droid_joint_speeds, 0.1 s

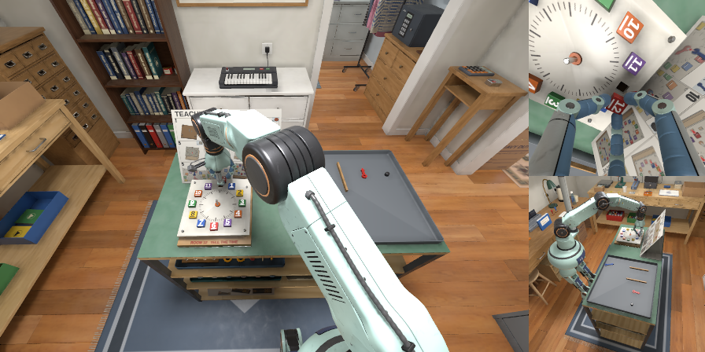R joints -34 54 57 -4 64 30, 543 370 97, 1 0 -100, 100 10 1, 24, tips 0 -18 146, 18 10 147, -19 11 146. Torso joints 304. Base. Head 0 50. Camera 47 211 702, 64 0 -77, 0 -100 0

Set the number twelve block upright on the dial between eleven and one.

[-0.02, 0.17, -0.17, 0.02, 0.03, 0.07, 0.93, 0.000, 0.000, 0.000, 0.000, 0.000, 0.000, 0.000, 0.000, 0.000, 0.000, 0.000, 0.000, 0.00, 0.00, 0.00]
